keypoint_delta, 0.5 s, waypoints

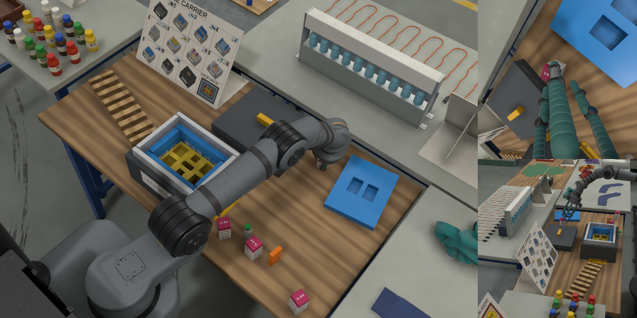R 294 1264 934, 10 90 43, 74 22 -64, 56. Base. Camera 1345, 1 81 59, 100 -2 0

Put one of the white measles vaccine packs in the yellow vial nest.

R503526513500499500500499500 B500500500
